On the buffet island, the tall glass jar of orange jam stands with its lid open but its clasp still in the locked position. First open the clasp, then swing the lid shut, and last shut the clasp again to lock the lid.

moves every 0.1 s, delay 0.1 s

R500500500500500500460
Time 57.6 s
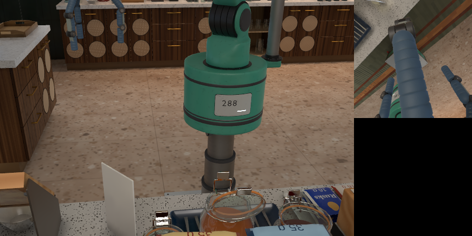C524 R446556491500600500401500487128e518434585

R504501496500500500460
R510503491500500500460
R519507482499500500500
R527510475
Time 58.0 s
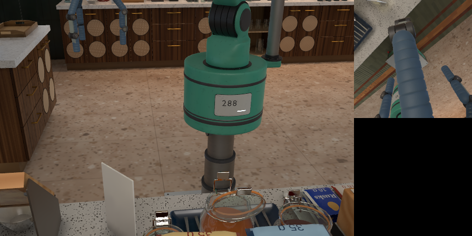C524 R450557487500600500401500487128e519434583

R533512469
R536513465498501500500
R537514464498501499460
R538514464498501499460
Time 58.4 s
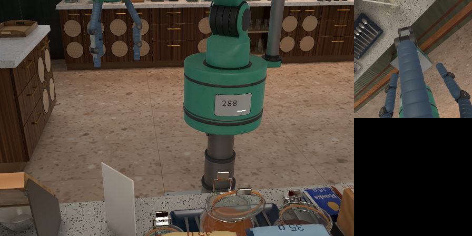C524 R462562476499600499401499488093e521436578

R538515463498500499460
R539516464498500499460
R538514464498500499460
R538515464498500499474
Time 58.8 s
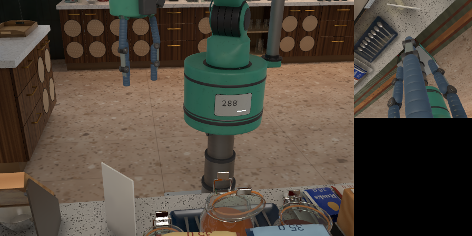C524 R480568459500600497401500488048e525440567

R538516464498500500500
R538516464498501500500
R538516464498501499500
R537517464498501499500
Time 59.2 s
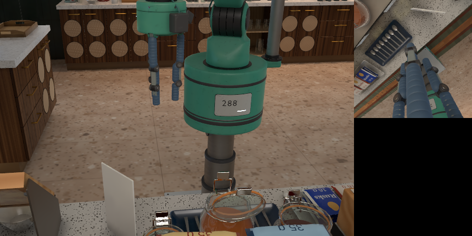C524 R496575444500600496401500489042e529444557

R537517464498500499500
R538517465497500499500
R537518465
R536519465498501500500
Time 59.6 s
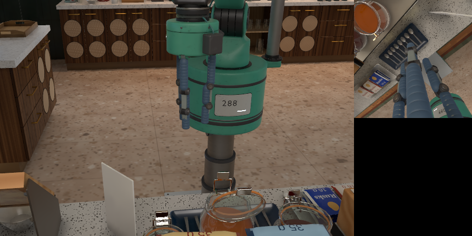C524 R512583430501600494401500490042e533451546

R534519466498501500500
R531518470
R523514478498500499500
R515510485
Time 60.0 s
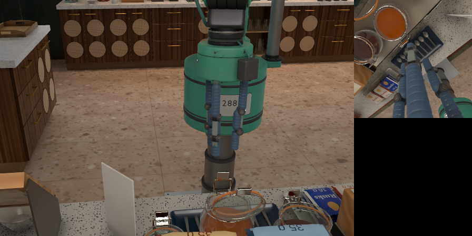C524 R524590418500600493400500491042e538458536

R508506492
R503503497
hold
hold
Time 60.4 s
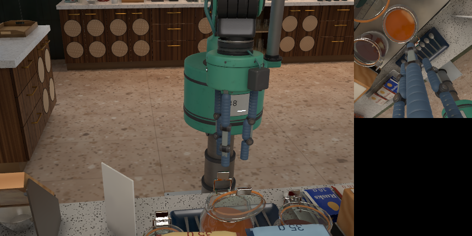C524 R527592416501600492400500491042e539459535

hold
hold
R500507500
R501515500
R501521500
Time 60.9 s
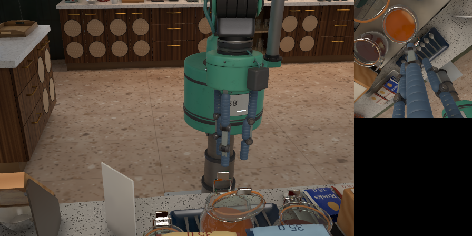C524 R526593416501600492400500491042e539460534

R500518501
R500511505499500500500
R499505509
R499501512
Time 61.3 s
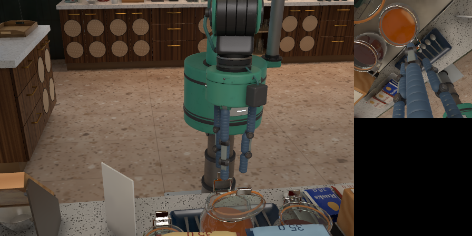C524 R527600417501600491400500491042e539461533

R499499511
R499502513
R499504515
R499508516
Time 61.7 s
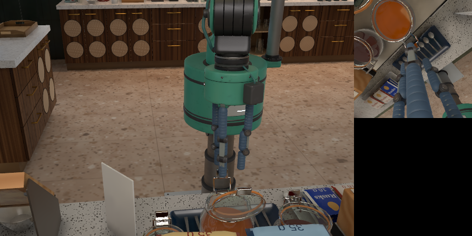C524 R526601422501600491400500491042e538458536

R499513514
R499515511
R499514507
R500512504
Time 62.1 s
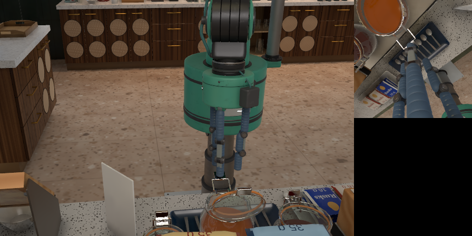C524 R526606427501600491400500491042e538458537

R500510502
R500506500
R500499499
R501486498
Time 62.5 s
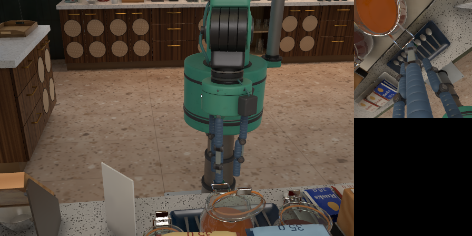C524 R525609428501600491400500491042e538459536

R501473495
R501460487
R502456479
R503457470
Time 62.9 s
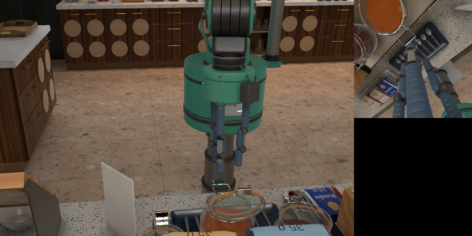C524 R526597424501600491400500491042e539456539

R503461464
R503467457
R503473453
R504479450
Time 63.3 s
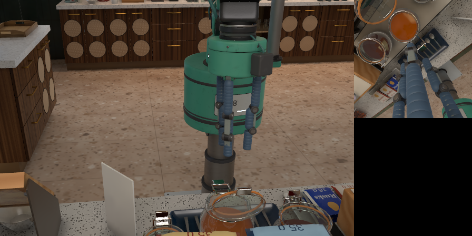C524 R528582409501600491400500491042e539461531

R504484449
R504492452
R504497456
R503501466
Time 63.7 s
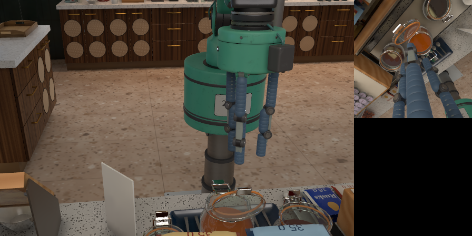C524 R529576389501600492400500491042e540476517

R502503476
R501502488
hold
hold
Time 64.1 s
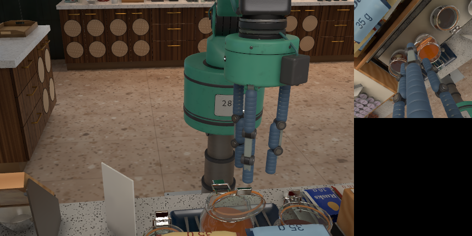C524 R530577380501600492400500491042e540482512

hold
R499507499
R499515498
R499519498
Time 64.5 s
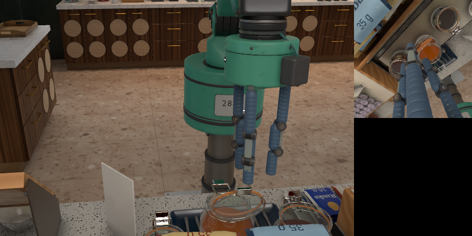C524 R530579380501600491400500491042e540483512

R499516499500500500488
R498506503499500500500
R497497507497500499500
R497492513493499497500
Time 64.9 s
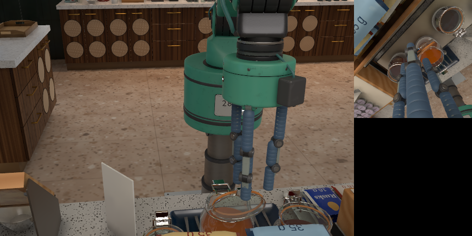C524 R530584380501600490400500491037e539482513

R498492519491499496500
R498494524489499495500
R499496526487499494500
R498499526486499493500
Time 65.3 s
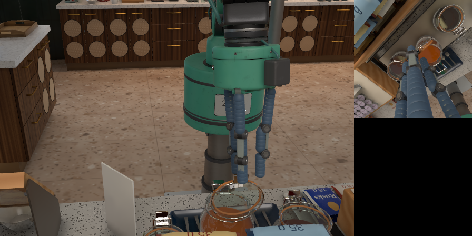C524 R529581388507597477401505489030e537466527

R498501525485498494500
R498504523486498494500
R498505523486498494500e493479530
R498508522486498494500e492485525
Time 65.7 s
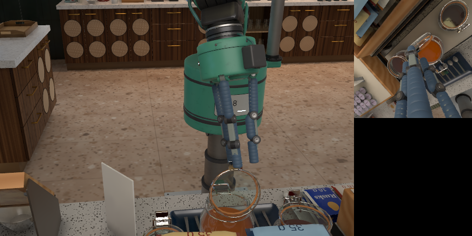C524 R528582398516589457402511485030e534455542

R498511520485497494500
R498513519486497495500
R497513517487498497500
R499517515489499498500
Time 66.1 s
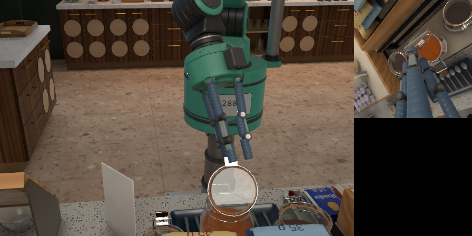C524 R527587406524577441403515479030e532454550

R499519513492500499500
R499520511495500499500
R500519510496500500500
R500519507
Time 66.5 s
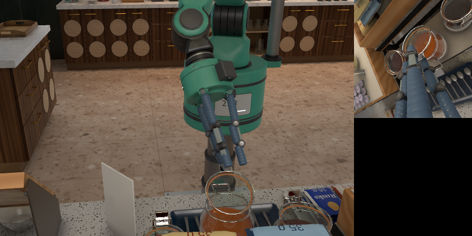C524 R526595411526570434404514477030e531458553

R500516505
R500513503
R500510502
R500506502
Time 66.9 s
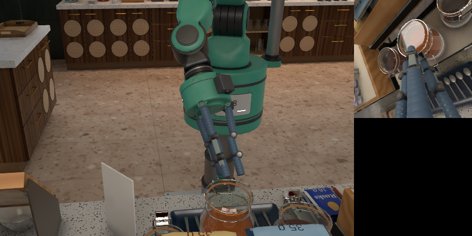C524 R526601413526569432404513477030e530462552

R500504501
R500502500
R500502500
hold
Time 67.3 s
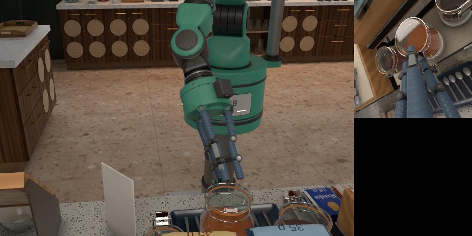C524 R526603413526569432404513477030e530463552

R500501500
hold
R500501500
hold
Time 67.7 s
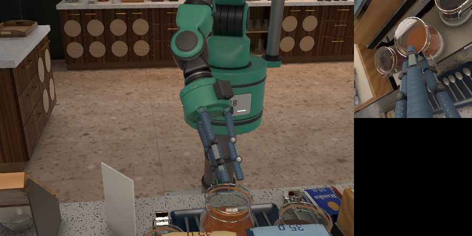C524 R526604413526569433404513477030e530463551

R500501500
hold
R500500501
R500497505
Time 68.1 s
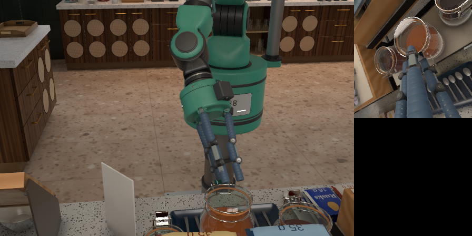C524 R526604413526569433404513477030e530463551

R499494511
R497494523
R496499533
R496508537
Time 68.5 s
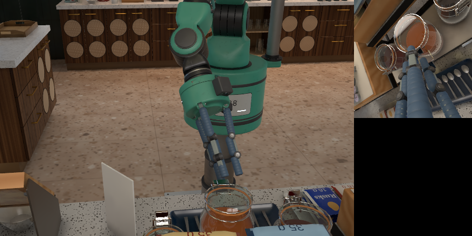C524 R525602420525569432404513477030e530460558

R497516533
R498514521
R499506508
hold
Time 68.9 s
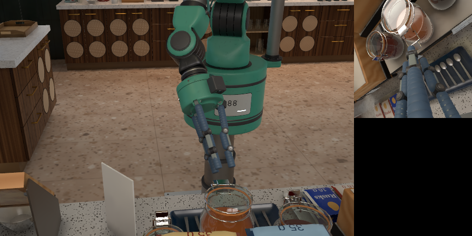C524 R524607431526569432404513477030e530461563

hold
hold
hold
R500499500
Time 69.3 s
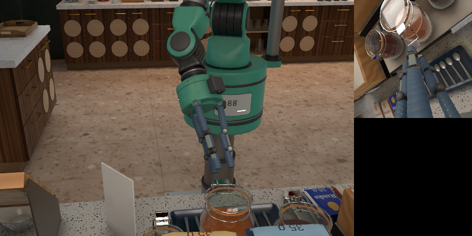C524 R524607431526569432404513477030e530461563

R500498500
hold
hold
hold
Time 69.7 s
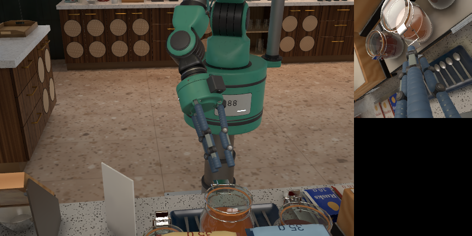C524 R524607431526569432404513477030e530461563

R499510507
R499521513501500499500
R499529510
R500527501
R501520492
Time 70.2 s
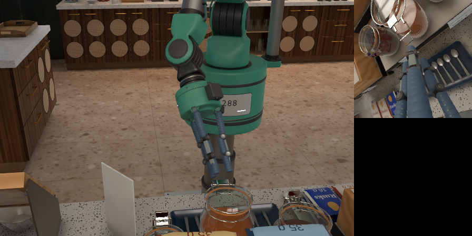C524 R523615434526570433404514477030e529466560

R501507487
R501493489
R501484494
R500480498
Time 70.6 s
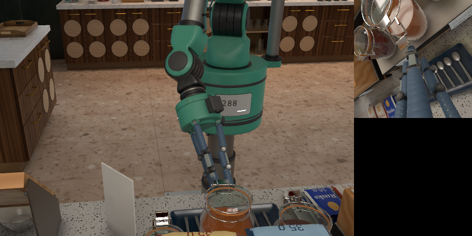C524 R524617430526570433404514477029e529467558

R500480497
R501483494
R501484492
R501487489
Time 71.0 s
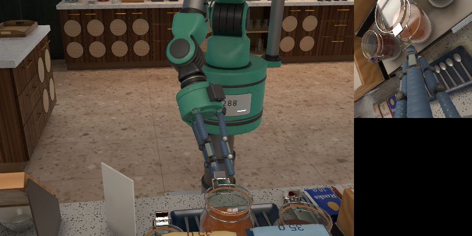C524 R524609428526570433404514477030e530463560

R501489487
R501493488
R501496489
R501498491
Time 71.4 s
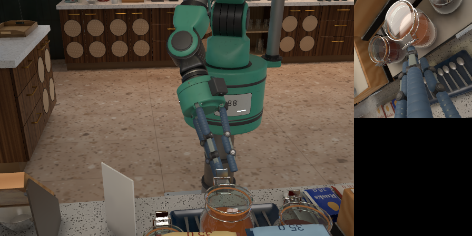C524 R525606423526570433404514477030e530462558

R501498492
hold
R500499497
hold
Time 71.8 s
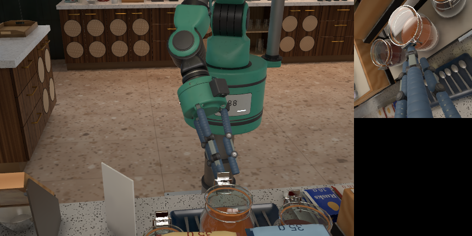C524 R525605421526570433404514477029e530462557

R500500499
hold
hold
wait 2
R499496509501500500500
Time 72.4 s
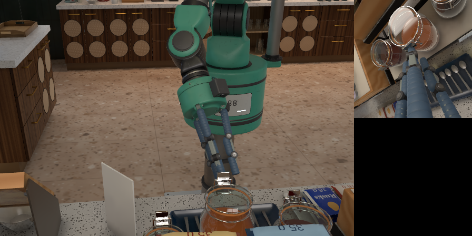C524 R525605421526570433404514477029e530462556

R498490519502500501540
R498480530504500501540
R498473535506500501540
R497467535507500501540
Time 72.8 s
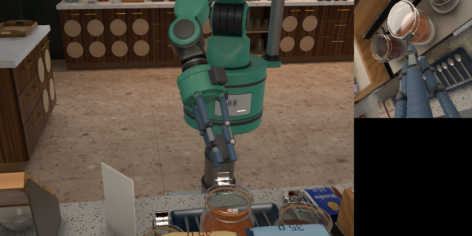C524 R524598431525573436403514478048e531454565

R497463532507499501540
R498468525506499500540
R498477516505500500540
R499488509504500500540
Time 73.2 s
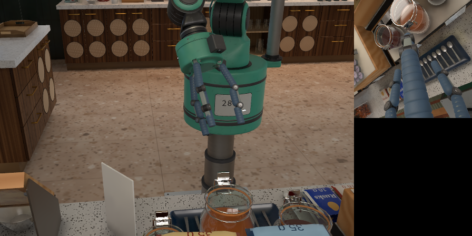C524 R523586442525577442403515479108e534443576

R500495503502500500521
hold
hold
hold
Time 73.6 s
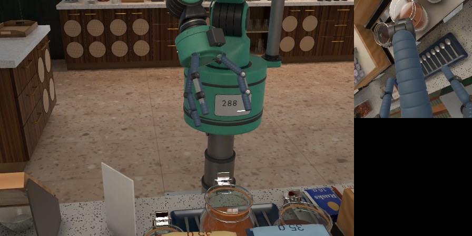C524 R523584442524578443403515479128e534442576

hold
hold
hold
hold
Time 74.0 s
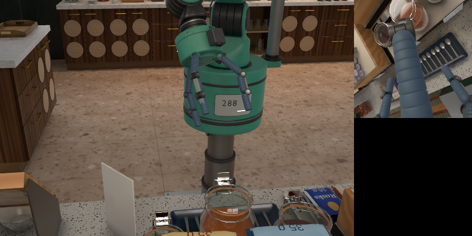C524 R523584442525578443403515479128e534442576

hold
hold
hold
hold
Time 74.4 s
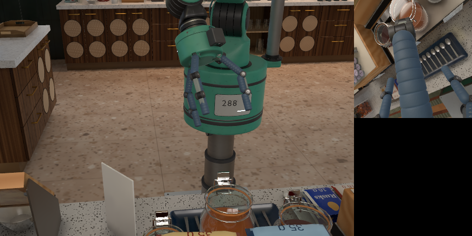C524 R523584442525578443403515479128e534442576

done
